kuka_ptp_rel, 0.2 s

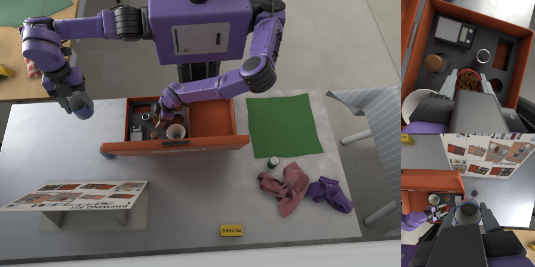R joints 148 90 69 120 -21 -140 76, 385 -388 403, 24 5 -97, 20 -98 0, 55. L joints 101 -13 58 102 -95 -38 49, 278 -199 58, 3 -42 -91, -100 -7 0, 49. Torso joints 837. Base. Camera 817 -49 1111, -40 2 -92, 8 100 -1

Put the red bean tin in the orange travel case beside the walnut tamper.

R: GRIP(50.2)
L: PTP_REL {A1 -0.26, A2 -0.18, A3 -0.29, A4 -0.10, A5 -0.58, A6 0.17, A7 0.39}
L: GRIP(43.5)
